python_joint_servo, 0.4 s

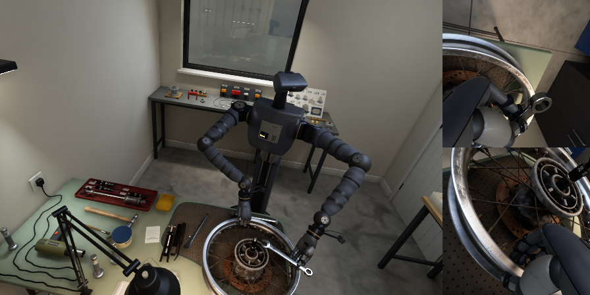R joints 71 14 -106 90 45 -54 59, 487 51 99, -13 -9 -99, 81 56 -15, 21, tips 21 31 124, 20 66 125, 4 67 126, -12 63 121, -27 60 109. L joints 102 50 -142 83 45 -7 -117, 699 358 234, 95 -30 -11, 9 -8 99, 0, tips 17 -40 123, 21 -53 126, 6 -53 125, -13 -53 122, -27 -47 108. Torso joints 787. Base. Camera 1413 247 1157, -78 -32 -54, -45 89 11
right.servo_j([1.242, 0.249, -1.845, 1.575, 0.784, -0.936, 1.038])
right.gripper.move(0.021)
right.move_thumb(0.021, 0.031, 0.124)
right.move_index(0.020, 0.066, 0.125)
right.move_middle(0.004, 0.067, 0.126)
right.move_ring(-0.012, 0.063, 0.121)
right.move_little(-0.027, 0.060, 0.109)
left.servo_j([1.774, 0.867, -2.471, 1.442, 0.782, -0.123, -2.039])
left.gripper.move(0.000)
left.move_thumb(0.017, -0.040, 0.123)
left.move_index(0.021, -0.053, 0.126)
left.move_middle(0.006, -0.053, 0.125)
left.move_ring(-0.013, -0.053, 0.122)
left.move_little(-0.027, -0.047, 0.108)
torso.move(0.787)
base.move(0.000, 0.000, 0.000)

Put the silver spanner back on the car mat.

right.servo_j([1.253, 0.244, -1.841, 1.570, 0.822, -0.948, 1.020])
right.gripper.move(0.056)
right.move_thumb(0.016, 0.010, 0.125)
right.move_index(0.021, 0.088, 0.124)
right.move_middle(0.004, 0.087, 0.125)
right.move_ring(-0.012, 0.079, 0.122)
right.move_little(-0.028, 0.081, 0.110)
left.servo_j([1.938, 0.885, -2.573, 1.482, 1.364, -0.121, -2.578])
left.move_thumb(0.022, -0.082, 0.095)
left.move_index(0.018, -0.023, 0.110)
left.move_middle(0.005, -0.040, 0.118)
left.move_ring(-0.012, -0.047, 0.119)
torso.move(0.784)
